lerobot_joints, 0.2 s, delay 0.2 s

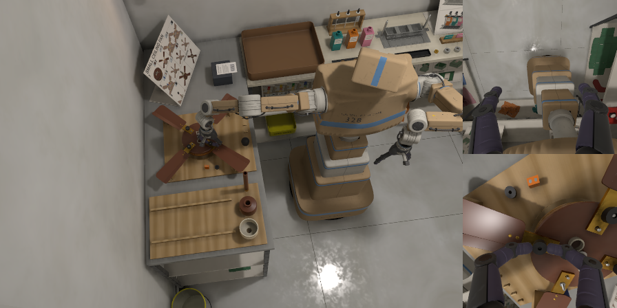R joints -27 124 -97 77 47 38 -123, 39 -742 88, 0 0 -100, -47 -88 0, 20, tips 0 -19 130, 0 18 131. L joints 115 10 -88 120 -84 23 -68, 282 92 152, 0 0 -100, 0 -100 0, 126, tips 0 75 146, 0 -74 147. Torso joints 453. Base. Camera 970 -629 1754, -46 -1 -89, 11 99 -7
{"right_j1.pos": -26.8, "right_j2.pos": 123.8, "right_j3.pos": -97.3, "right_j4.pos": 77.1, "right_j5.pos": 46.9, "right_j6.pos": 38.3, "right_j7.pos": -123.1, "right_grip.pos": 16, "right_thumb_x.pos": 0.0, "right_thumb_y.pos": -19.4, "right_thumb_z.pos": 130.2, "right_index_x.pos": 0.0, "right_index_y.pos": 17.6, "right_index_z.pos": 131.4, "left_j1.pos": 115.2, "left_j2.pos": 9.5, "left_j3.pos": -87.5, "left_j4.pos": 119.6, "left_j5.pos": -83.7, "left_j6.pos": 22.9, "left_j7.pos": -68.2, "left_grip.pos": 100, "left_thumb_x.pos": 0.0, "left_thumb_y.pos": 74.6, "left_thumb_z.pos": 146.0, "left_index_x.pos": 0.0, "left_index_y.pos": -74.1, "left_index_z.pos": 146.5, "t1.pos": 452.9, "forward.pos": 0.0, "left.pos": 0.0, "turn_left.pos": 0.0}

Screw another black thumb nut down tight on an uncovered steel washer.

{"right_j1.pos": -19.0, "right_j2.pos": 125.1, "right_j3.pos": -94.9, "right_j4.pos": 79.3, "right_j5.pos": 34.4, "right_j6.pos": 41.5, "right_j7.pos": -92.6, "right_grip.pos": 2, "right_thumb_x.pos": 0.0, "right_thumb_y.pos": -4.4, "right_thumb_z.pos": 120.6, "right_index_x.pos": 0.0, "right_index_y.pos": -6.1, "right_index_z.pos": 115.5, "left_j1.pos": 115.2, "left_j2.pos": 9.6, "left_j3.pos": -87.5, "left_j4.pos": 119.7, "left_j5.pos": -83.7, "left_j6.pos": 22.9, "left_j7.pos": -68.2, "left_grip.pos": 100, "left_thumb_x.pos": 0.0, "left_thumb_y.pos": 74.6, "left_thumb_z.pos": 146.0, "left_index_x.pos": 0.0, "left_index_y.pos": -74.1, "left_index_z.pos": 146.5, "t1.pos": 453.0, "forward.pos": 0.0, "left.pos": 0.0, "turn_left.pos": 0.0}
